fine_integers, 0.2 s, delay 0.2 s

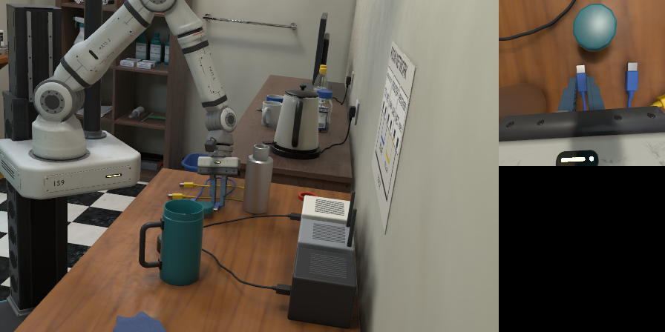R 409 310 19, 34 -19 -92, -71 -70 -12, 14. Base. Camera 1637 -554 627, -75 58 -31, 59 80 9
40871,31025,1870,27907,-12061,6182,1395,0,0,0

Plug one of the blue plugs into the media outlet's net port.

40136,31921,8987,28218,-11684,6028,0,-13,0,0
